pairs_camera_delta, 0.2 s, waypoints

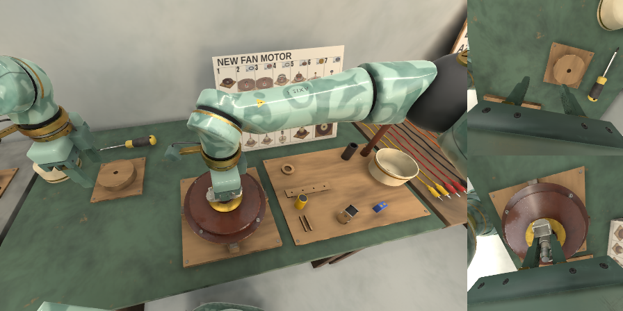R -22 81 439, 0 64 77, -20 -75 62, 20. L -324 32 434, 0 64 76, -20 -75 63, 60. Base. Head 6 50. Camera 494, 0 -64 -77

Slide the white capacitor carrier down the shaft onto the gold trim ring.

R: position x=+0 y=+3 z=+3 rotation rx=-0.1 ry=+0.0 rz=+0.0 grip=+14 | L: position x=+0 y=+0 z=+0 | base forward=+0 left=+0 turn_left=+0.0 | head pan=+0.1 tilt=+0.0
